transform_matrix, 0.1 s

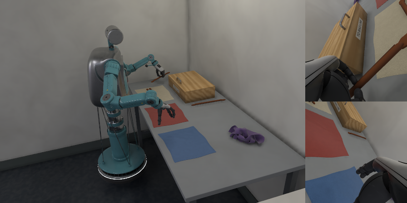R 372 -582 153, 5 -7 -100, 81 59 0, 96, tips 15 -12 123, 21 106 124, 4 106 125. L 485 380 68, 8 9 -99, -72 70 0, 4, tips 17 -33 106, 19 -59 108, 7 -44 64. Base. Camera 193 -1937 963, 7 89 -44, 99 -12 -8
right matrix: -0.591 0.805 0.052 0.372 0.802 0.593 -0.069 -0.582 -0.086 0.001 -0.996 0.153; gripper: 0.096; thumb: 0.015 -0.012 0.123; index: 0.021 0.106 0.124; middle: 0.004 0.106 0.125
left matrix: -0.692 -0.717 0.083 0.485 -0.712 0.697 0.086 0.380 -0.120 0.000 -0.993 0.068; gripper: 0.004; thumb: 0.017 -0.033 0.106; index: 0.019 -0.059 0.108; middle: 0.007 -0.044 0.064
base: 0.000 0.000 0.000

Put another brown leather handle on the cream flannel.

left matrix: -0.667 -0.741 0.080 0.481 -0.735 0.672 0.088 0.373 -0.120 0.000 -0.993 0.067; gripper: 0.001; thumb: 0.017 -0.034 0.105; index: 0.019 -0.055 0.106
